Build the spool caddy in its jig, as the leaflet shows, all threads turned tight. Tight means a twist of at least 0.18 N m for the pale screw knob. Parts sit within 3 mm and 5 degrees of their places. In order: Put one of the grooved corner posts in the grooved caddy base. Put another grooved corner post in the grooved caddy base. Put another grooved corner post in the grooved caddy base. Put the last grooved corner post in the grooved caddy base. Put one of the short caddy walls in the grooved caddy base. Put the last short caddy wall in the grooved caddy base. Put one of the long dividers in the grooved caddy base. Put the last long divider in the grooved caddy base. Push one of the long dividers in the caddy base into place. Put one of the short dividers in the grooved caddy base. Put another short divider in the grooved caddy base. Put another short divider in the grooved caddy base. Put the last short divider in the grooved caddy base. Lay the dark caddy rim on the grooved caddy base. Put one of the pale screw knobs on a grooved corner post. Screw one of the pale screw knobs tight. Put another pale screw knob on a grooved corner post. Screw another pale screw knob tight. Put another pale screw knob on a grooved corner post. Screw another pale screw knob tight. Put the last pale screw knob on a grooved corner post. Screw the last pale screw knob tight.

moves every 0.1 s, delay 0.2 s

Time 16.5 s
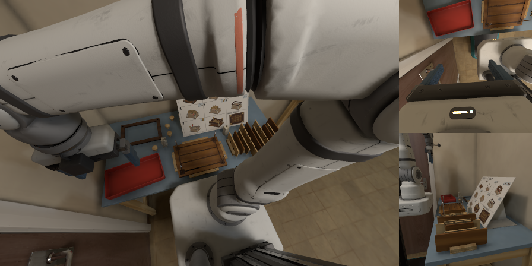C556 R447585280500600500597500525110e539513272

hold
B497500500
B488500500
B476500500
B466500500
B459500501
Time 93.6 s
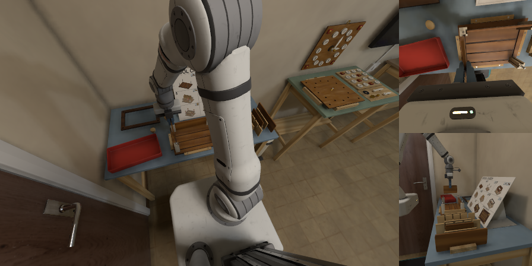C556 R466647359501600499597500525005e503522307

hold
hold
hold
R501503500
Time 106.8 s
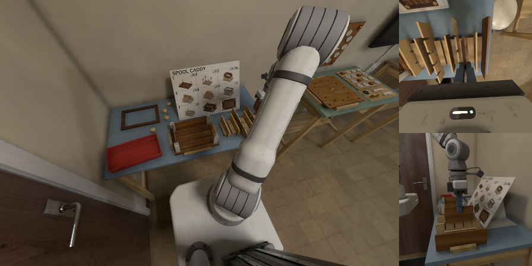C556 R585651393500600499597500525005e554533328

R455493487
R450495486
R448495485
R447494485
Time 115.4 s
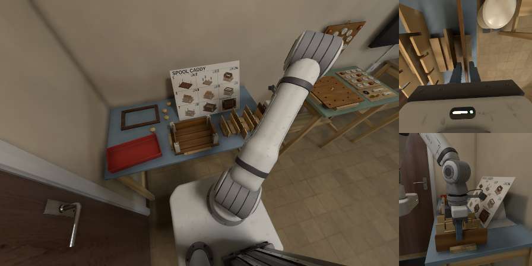C556 R604673394499600499597501525018e569549338

hold
hold
hold
hold
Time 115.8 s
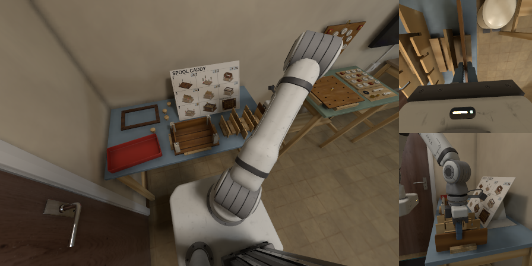C556 R604672394499600499597501525005e569549338

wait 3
R500490500
R500479500
R500466500
R499459499
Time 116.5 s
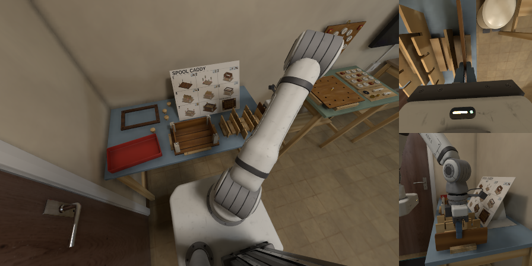C556 R604667394499600499597501525005e568547337

R495457498500498500500
R489462495500495500500
R480474491500491500500
R471485488500488500500
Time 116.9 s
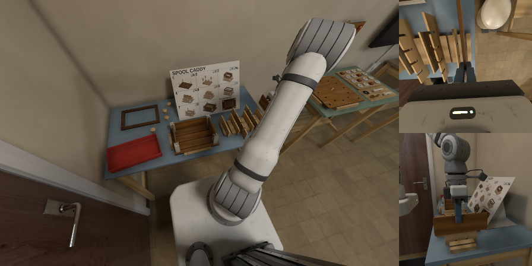C556 R602653393500600499596500528005e563538330

R463492485500484500500
R457495482500482500500
R454496480500480500500
R454496480500480501500
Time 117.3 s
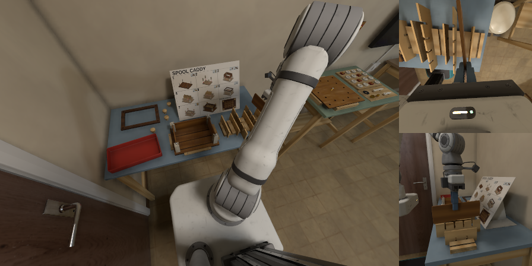C556 R588648387500600500588500547005e555531324

R454496481500480501500
R454497481500480500500
R453497481500480500500
R453496480499480500500
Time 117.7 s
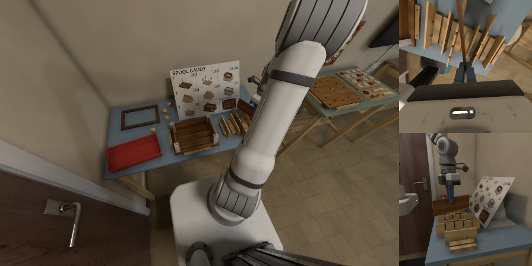C556 R567647379501600500569500572005e545524317

R454496481500480501500
R454496481500480501500
R453496480500480501500
R453496480500480500500
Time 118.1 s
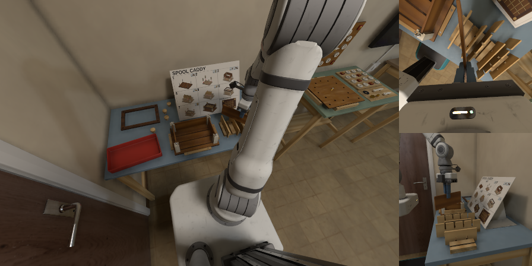C556 R550646372500600500549500587005e536520309

R453496480500480500500
R454496481500480500500
R454496481500480501500
R453497481500480501500
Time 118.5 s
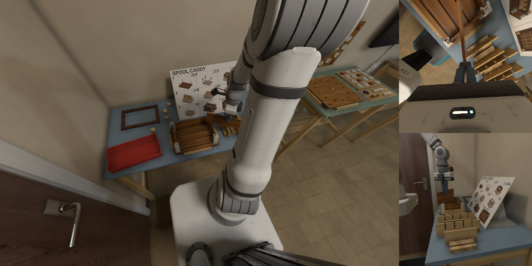C556 R532644364501600500523500597005e529517301

R453497481499480501500
R454496481499480500500
R457496482500482500500
R461497484500484501500
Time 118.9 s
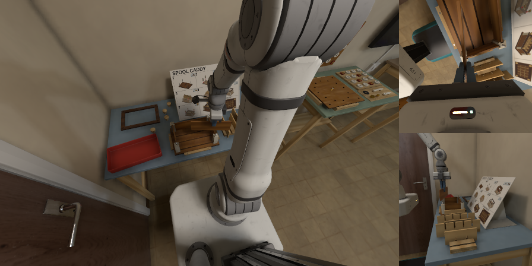C556 R511643355501600500491500600005e524515295

R470502488500487501500
R480507493500491501500
R490513497
R496516499
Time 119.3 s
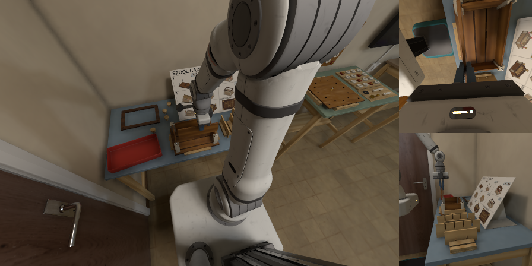C556 R500644350500600500475500597005e521515293

R499514500500500500500
R500508500
R500503499
hold
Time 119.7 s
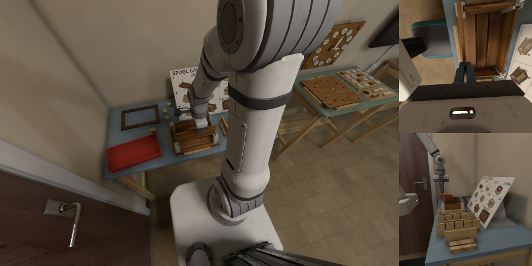C556 R499649350500600500475500597005e519516297

hold
hold
R500502501
R501506501499500500500
R501509500
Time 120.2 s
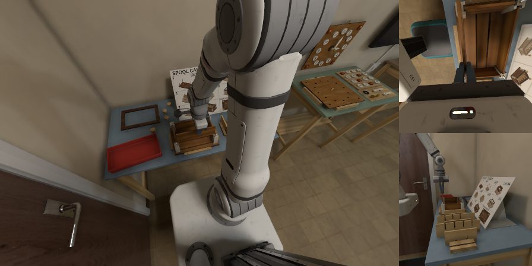C556 R499649350500600500475500597005e518516298

R500511500
R500513499
R500517500
R500522500
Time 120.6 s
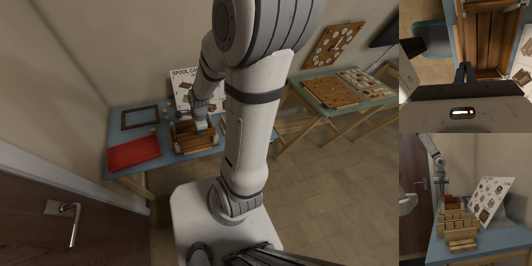C556 R499654350500600499475501597005e517518303

R500526500
R500527500
R500524500
R500518500
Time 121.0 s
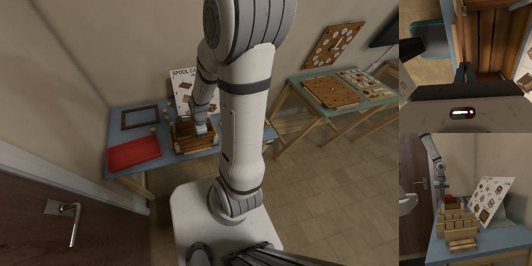C556 R500664350500600499475501597005e514522312

R500512500
R500508500
R500506500
R500504500
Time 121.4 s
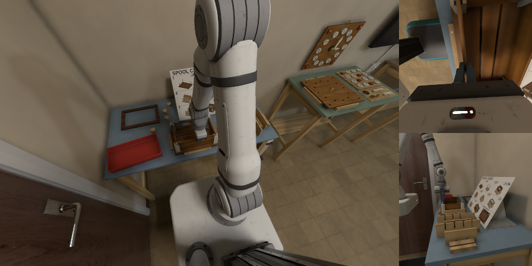C556 R499670350500600499475501597005e511525318

R500503500
hold
hold
hold
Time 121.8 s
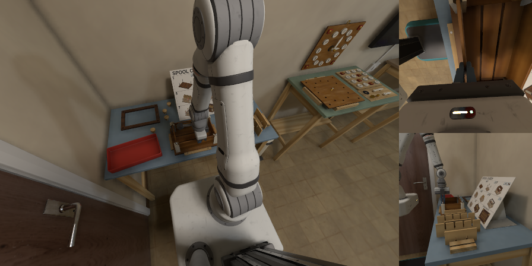C556 R499671350500600499475501597005e511526320

R500500500500500500512
hold
hold
hold
hold
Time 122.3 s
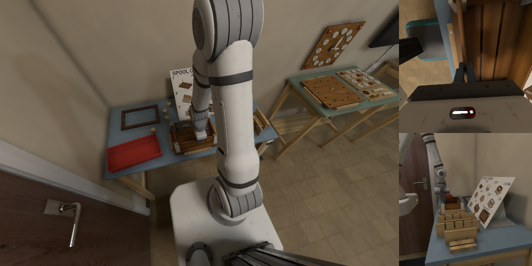C556 R499671350501600499475501597017e511526320

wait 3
R500491499
R500480499
R500469500
R501464500
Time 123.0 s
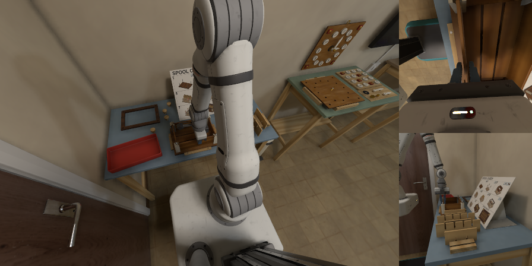C556 R500669350501600499475501597017e512523316

R504466503500502500500
R508473504500505500500
R513485508500510500500
R517495511500513500500
